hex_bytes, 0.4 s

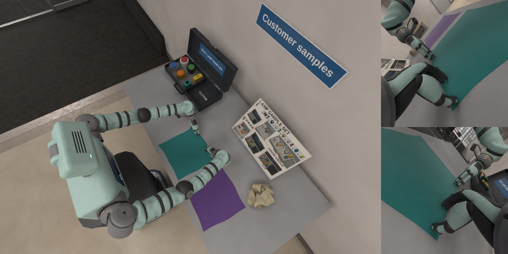R 108 1194 376, 0 100 0, -50 0 86, 45, tips 13 11 105, 18 68 105, 3 68 105. L 6 1194 546, 1 100 0, -51 0 86, 45, tips 13 -10 105, 18 -68 105, 3 -68 105. Base. Camera 1207, -1 90 44, 100 2 0

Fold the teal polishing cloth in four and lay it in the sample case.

8108098028008008008688008537FF8007C58008007E57FB8067F380B80080080084D8017C18007FF8388018008227FE800800800
